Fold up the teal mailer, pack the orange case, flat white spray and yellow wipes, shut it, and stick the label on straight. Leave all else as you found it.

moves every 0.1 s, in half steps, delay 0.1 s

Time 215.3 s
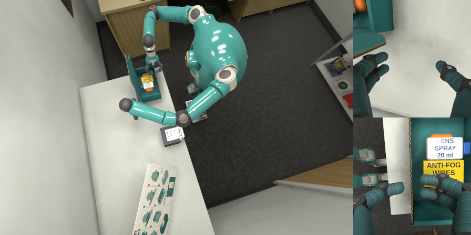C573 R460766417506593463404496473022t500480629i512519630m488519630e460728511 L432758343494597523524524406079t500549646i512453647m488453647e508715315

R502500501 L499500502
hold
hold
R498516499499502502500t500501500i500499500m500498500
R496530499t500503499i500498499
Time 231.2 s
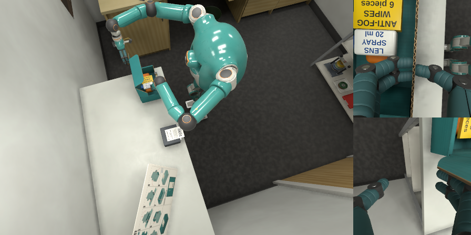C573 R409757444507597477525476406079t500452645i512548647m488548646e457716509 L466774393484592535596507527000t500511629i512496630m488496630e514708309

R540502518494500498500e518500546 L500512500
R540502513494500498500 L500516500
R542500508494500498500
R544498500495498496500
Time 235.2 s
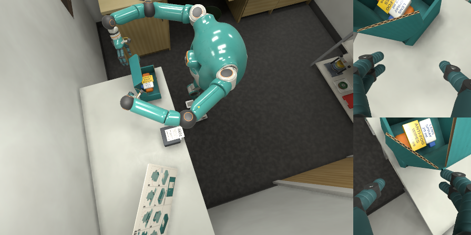C573 R417739428522591464484467407091t500445645i512554647m488554646e454710500 L439742356499591541573529439092t500555646i512446647m488446646e511699312

R517480474501510492500 L487472563503514503500
R515482475502510494500 L488472559506512502500
R509490486501506496500 L492484535504508501500
hold
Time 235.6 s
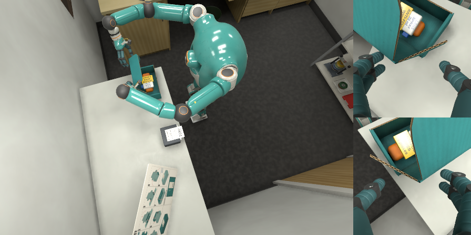C573 R420736423523590463476469408091t500445645i512554647m488554646e453709497 L437737368501590544567532433092t500555646i512446647m488446646e506697318

hold
hold
R504502495502512494500 L494502511500494494500
R510502491506524489500 L490504522501486485500
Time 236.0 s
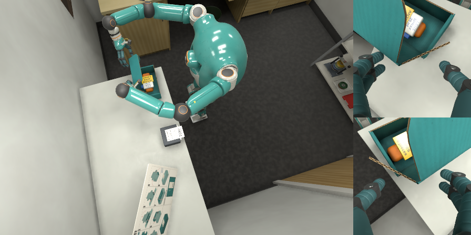C573 R421736423524590463472470409091t500445645i512554647m488554646e453709497 L436737368502590544569531434092t500555646i512446647m488446646e505697319

R517504482506528487500 L496504530501480484500
R519506475506528487500 L502504532500476487500
R519506468506522489500 L501504534499480491500
R517502470504514495500 L501504534499486496500
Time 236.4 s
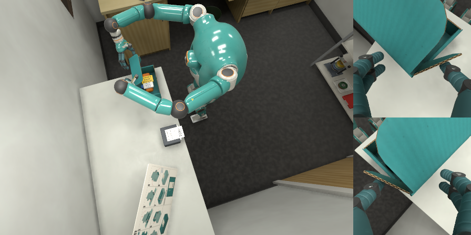C573 R425737418525589462452478415092t500445645i512554647m488554646e453710495 L436738375504590544581523446092t500556646i512446647m488446646e502697323

R520504484499500508500 L510506527498498506500
R527508496494490517500 L524508517496510518500
R530512506493490521500 L530512510497512522500e531496460
R532516506495494521500 L531514508497506522500
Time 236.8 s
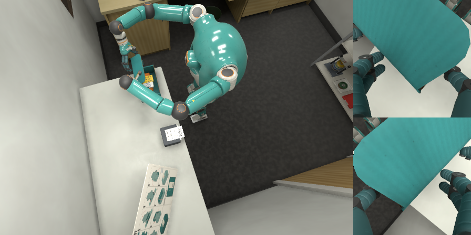C573 R430738416517591461458471414092t500444645i512554647m488554646e454712500 L440740380497591542576530443093t500556646i512446647m488446646e506697318

R530518506495496521500 L529516508495504521500t500499499
R528518505495496521500t500501501e513506542 L529518508495504521500
R528522505494496523500 L527522507495504521500
R528524505494496523500 L527524507492504523500i500501500
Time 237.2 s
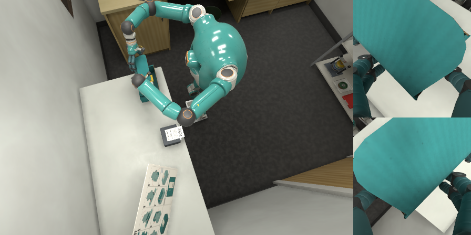C573 R436743417502591458466461414093t500444646i512555646m488554646e457714509 L446744381482591539569539439093t500555645i512444646m488446646e513697310

R526524505494494523500 L525526508492506523500i500502500
R523524506496494524500 L523526508492506523500
R521526505496494524500t500501500 L521528505492506525500t500500501i500503500
R520528503495492526500i500498501 L519528506492508525500
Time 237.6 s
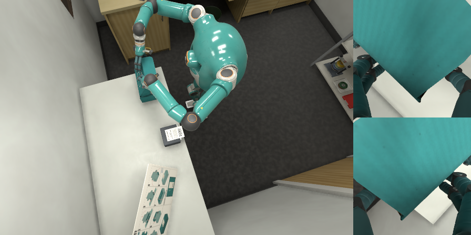C573 R441748418487588454478453415093t500444646i512555646m488554646e460716516 L450749382467588534558547434093t500556645i512444646m488446646e518698306

R516532501497492528500 L517532506492508525500t500499501i500504501
R514530503497494527500 L515530505490506524500
R508518501 L509518503493504515500
R503504499499498504500i500498500 Li500504501
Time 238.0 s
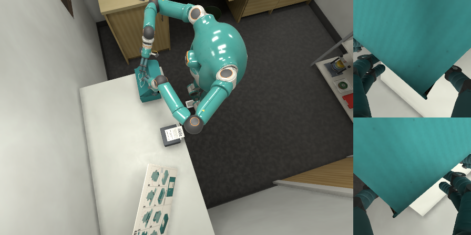C573 R444753419474584452490448415093t500444646i512555647m488554646e462720520 L453755383455584531547552429093t500556646i512445646m488446646e521700303

Rt500501499 L500502500500500500500
hold
Rt500502500
R497500501t500502500 L496500499t500498500i500504500
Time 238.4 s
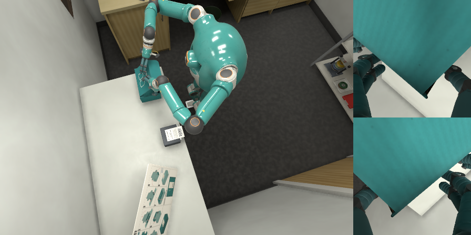C573 R444753418474583451491448415093t500444645i512554647m488554646e462720520 L453755383454583531547552429093t500556646i512445647m488446646e521700303

R492494506 L490488486
R486486510 L482474473t500499500i500502500m500505500
R482482511 L482468471500496494500t500501500i500499500m500513496
R482484511i500499500m500495500 L489472477498492487500t500488501i500509501m500510501
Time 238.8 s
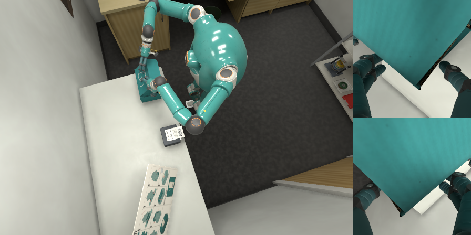C573 R441751420474583451491448415092t500445645i512555647m488554646e462718521 L450750379456584530549551430088t500555646i512447647m488451646e523698302

R480488510t500500501i500500499m500488497 L494478485499488478500t500497500i500504500m500503501
R476494509501498498500i500501500m500488496 L498480493499484470500t500491498i500511496m500503498
R473502506502492494500m500487490 L499482496501482466500t500494495i500504499e472474526
R470512501501488490500t500508500i500493501m500496502 L501482496500480468500i500505497
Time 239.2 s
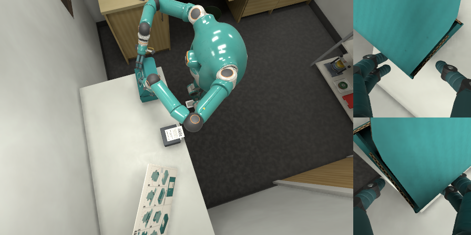C573 R436749422477584451492449415085t500445646i512556646m488541642e463717522 L450746376471592526566539436071t500545644i512457645m488458644e518693306

R470518496500486487500t500522499i500481501m500490504 L501482496498480468500t500493501i500510498m500509499
R470522496502486488500t500535495i500471498m500483503 L499484496498482468500t500499500i500502498m500500499
R470522496502486488500t500501499i500498499m500498493 L499484496500482468500m500499500
R470522496502486488500t500495494i500498493m500505493 L502484494500482468500t500501498
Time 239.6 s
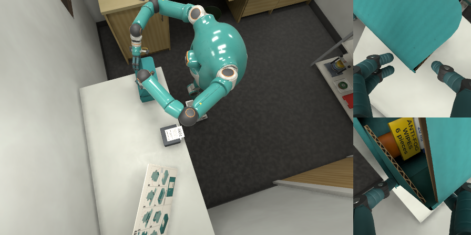C573 R430753421489586450496450414046t500470644i512537647m488529645e462719519 L451743375488597523580523445062t500541643i512462643m488462643e514691311

R470522496502484488500t500485501i500502493m500509494 L501484496498482468500
R470520496502486488500i500498493m500504496 L499484496498482468500
R468522495502486488500t500498501i500497495m500501499 L499488497500482468500
R468522495502486488500t500515496i500493501m500493500 L501488498500482468500
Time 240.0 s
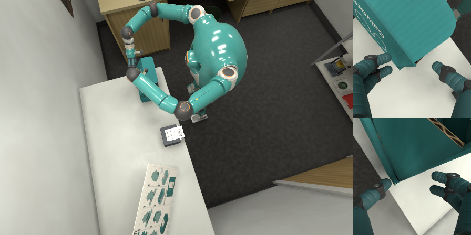C573 R423758420505587451501451413063t500456644i512537639m488536636e458722511 L452739374512597523591499458065t500542642i512459643m488459643e506689319

R468520495502486488500t500502497i500498497m500500499 L500488500498482468500
R470520496501486490500t500503492 L500490506498482470500
R470522496502486488500t500504496i500498499m500498499 L500488519494478475500
R470522494502486488500t500516494i500490497m500489496 L499484535489474484500
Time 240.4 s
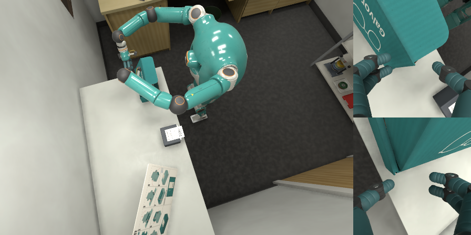C573 R416763419518587453506452413053t500464637i512534636m488534636e455724500 L452736376530592524593477473065t500542642i512459643m488459643e500689327

R477524492501488490500t500499497i500501499m500501500 L497488560484472490500e479476550
R487524489501490492500t500500499i500499498m500499499 L496494581480472495500
R496526488t500491499i500507500m500508501 L493494590478472497500
R505528485m500505501 L493496590478470497500
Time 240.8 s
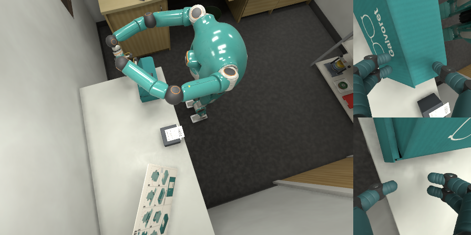C573 R413768417527585455510452413047t500467635i512532635m488532635e454725491 L451734392530594517595470497065t500542642i512459643m488459643e495685341

R510528482m500504501 L493496590477470499500
R512526483t500498500 L495500585479472499500
R514526484 L496520562485480499500e489498564
R512526483 L497538535492490499500e493510533
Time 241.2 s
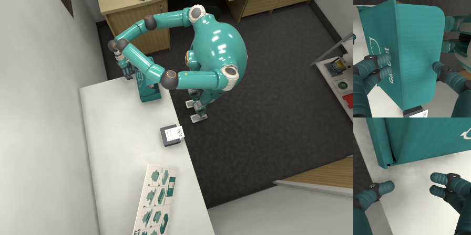C573 R415774414527586456510452413054t500464634i512535635m488535636e455727490 L450734408529595509593469519065t500542642i512459643m488459643e492683355

R506514487 L498530512e496510511
R501506496 L499514502500498500500
hold
hold
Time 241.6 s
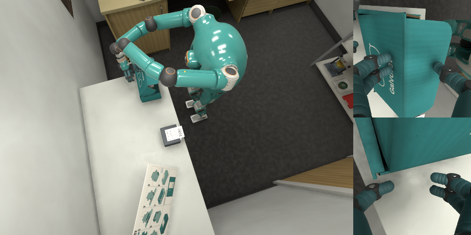C573 R416776412527586456510452413055t500463634i512535635m488535636e455729489 L449739411529595507592470523066t500542642i512459643m488459643e490684360

R508500503 L496502499501502496500
R514500503 L491504497503502491500
R514500503 L489506496504500489500
R512500502 L491508495501500492500
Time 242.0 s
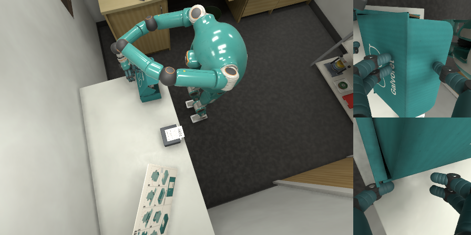C573 R418776413527586456510452413055t500463634i512535635m488535636e455730491 L448740410535593509591464522066t500542642i512459643m488459643e489687363

R508500501 L501512498497502508500
L510516501494500525500
L512520502493500533500
L508524501493500533500
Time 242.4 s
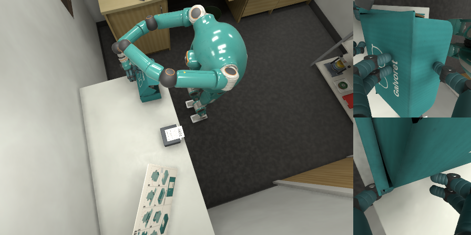C573 R419776413526586456510452413055t500463634i512535635m488535636e456730492 L449743410521598505595478523066t500542641i512459643m488459643e491684356

L502528501495500528500
L496530499494500523500
L492534497496500518500e503494491
L489532496497500514500
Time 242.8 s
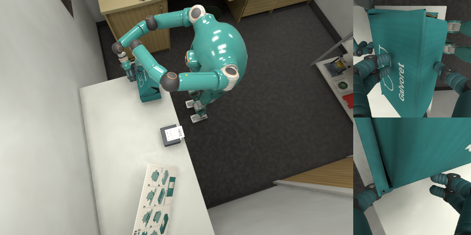C573 R419776413527586456510452413055t500463634i512535635m488535636e456730492 L448750410503600501597496523067t500543641i512459643m488459643e493682351

R500498500500502500500 L487532496497500509500
R500498500 L488528498498500506500t500498500
L492520499
Lt500496501
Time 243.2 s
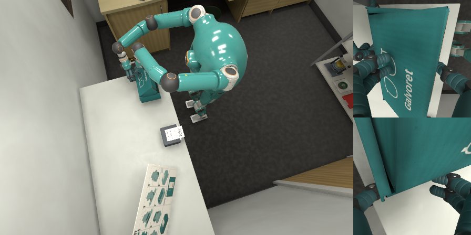C573 R419776413526586455509452413055t500463634i512536635m488535636e456730492 L446755410499600500597501523068t500544641i512459643m488459643e492684351

hold
hold
L504510499497500509500t500496500i500501500
L511518499495500520500t500495500
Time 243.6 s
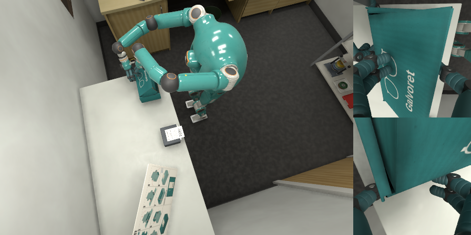C573 R419776413526586455509452413055t500463634i512536635m488535636e456730492 L446756410496600499597504523067t500543642i512459643m488459643e492683351

L515522501495498521500t500495499
L516522501495498520500
L516522501497500516500
L516520501496500511500i500503499
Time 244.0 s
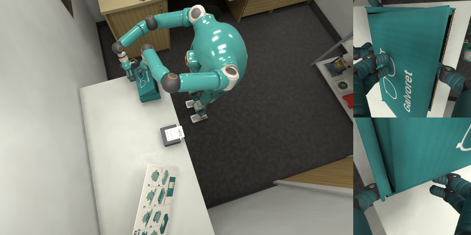C573 R419776413526586455509452413055t500463634i512536635m488535636e456730492 L449759410481598496595519523068t500542642i512456643m488456643e494681349

L513514500i500505499m500504500
Li500507499m500506500
Lt500497499i500508500m500508500
Li500509500m500509500
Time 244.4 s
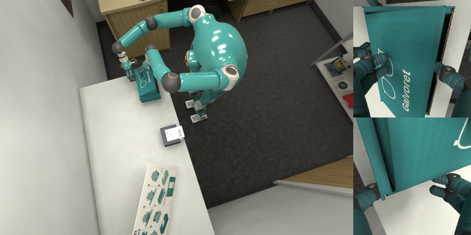C573 R419776413526586455509452413055t500463634i512536635m488535636e456730492 L450760410477597495594524523071t500542642i512454642m488454643e494680349

Lt500501504i500505505m500505505
L508504501502500494500t500505505i500502505m500502505
L510502501502500488500t500505505i500502505m500501505
L510502501503500484500t500504503i500500503m500500503
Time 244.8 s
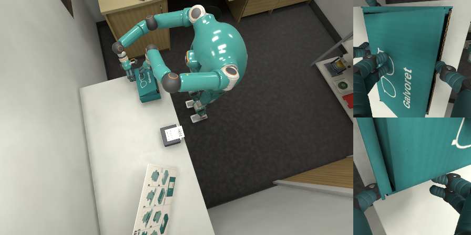C573 R420776413526586455509452413055t500463634i512536635m488535636e456730492 L451760410478597495595523523077t500548645i512454646m488453646e494680349

L512502502503500484500t500505501i500498502m500498502
L512502502503500484500t500505499i500497501m500497501e497504501
Re497492501 L512506502503500484500i500497500m500497500
L512510502503500484500i500498500m500498500
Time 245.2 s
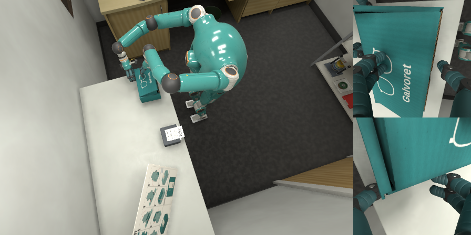C573 R420777413527586455509452413055t500463634i512536635m488535636e455730493 L453760411489599498597512523088t500553646i512448648m488448648e494681349

L510510501503500484500m500499499
L510514501503500486500i500501499
L508514501503500486500m500503499
L508514501i500504499
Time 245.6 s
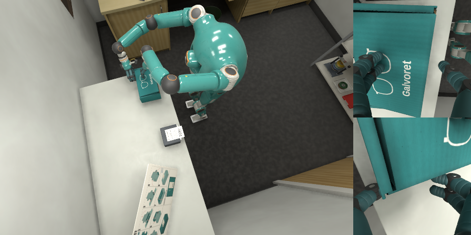C573 R419776413526586455509452413055t500463634i512536635m488535636e455729493 L455762411497600500597503523092t500553646i512444647m488444647e493684349

R500500500 L506514502
L504514501i500504500m500504500
L502516501501500496500m500505500
L502516501i500503500
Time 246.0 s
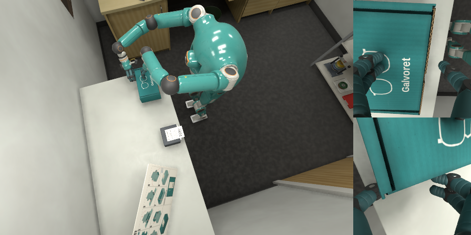C573 R419776413526586455509452413055t500463634i512536635m488535636e455729493 L455764411498600500597502524090t500554646i512447646m488445646e492685349

L504520501
L504524501500500494500m500505501
L498500499500500500500
Li500502502m500506502
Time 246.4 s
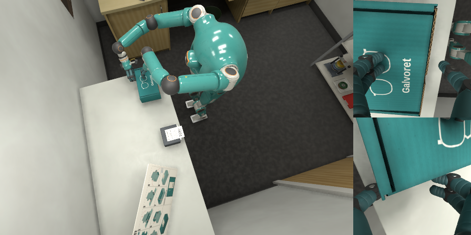C573 R420776413526586455509452413055t500463634i512536635m488535636e456729493 L455764411496600500597504524090t500554646i512447646m488446646e492685349

Li500501501
Li500499501m500501501
Li500498500
Lm500499500
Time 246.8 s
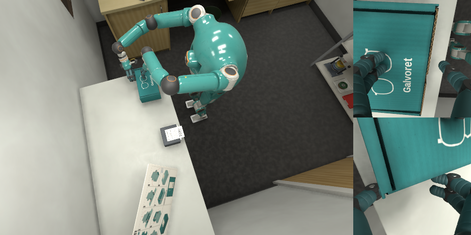C573 R419776413526586455509452413055t500463634i512536635m488535636e455729493 L455764411496600500597504524088t500554646i512448647m488449647e493685348

R497500501 L499498502
R487488502 L502484501
R480470504 L500462500
R485444508 L498436493501500498500m500499500
